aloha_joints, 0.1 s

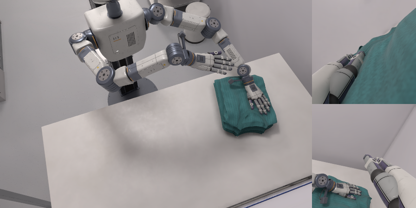R joints 100 -5 -69 67 86 -56 23, 543 262 384, -2 39 -92, 55 77 31, 30, tips 55 104 74, 27 144 97, 5 154 102, -18 145 97, -40 123 85. L joints 54 59 -67 55 127 -14 -51, 714 523 15, 46 -5 -89, -88 8 -46, 29, tips 56 -103 76, 27 -142 98, 5 -151 105, -18 -145 97, -40 -123 85. Torso joints 638. Base. Camera 1057 -245 1333, -43 18 -89, 46 89 -4
[0.951, 1.021, -1.165, 0.960, 2.219, -0.239, -0.891, 0.30, 0.056, -0.103, 0.076, 0.027, -0.142, 0.098, 0.005, -0.151, 0.105, -0.018, -0.145, 0.097, -0.040, -0.123, 0.085, 1.746, -0.083, -1.202, 1.163, 1.497, -0.978, 0.393, 0.31, 0.055, 0.104, 0.074, 0.027, 0.144, 0.097, 0.005, 0.154, 0.102, -0.018, 0.145, 0.097, -0.040, 0.123, 0.085, 0.638, 0.000, 0.000, 0.000]

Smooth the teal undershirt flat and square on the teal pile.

[1.015, 1.046, -1.250, 0.984, 2.168, -0.242, -0.797, 0.25, 0.055, -0.104, 0.075, 0.027, -0.137, 0.103, 0.004, -0.151, 0.103, -0.018, -0.145, 0.098, -0.040, -0.123, 0.086, 1.746, -0.083, -1.202, 1.163, 1.497, -0.979, 0.393, 0.30, 0.056, 0.104, 0.074, 0.026, 0.143, 0.097, 0.005, 0.153, 0.102, -0.018, 0.145, 0.097, -0.040, 0.123, 0.085, 0.638, 0.000, 0.000, 0.000]
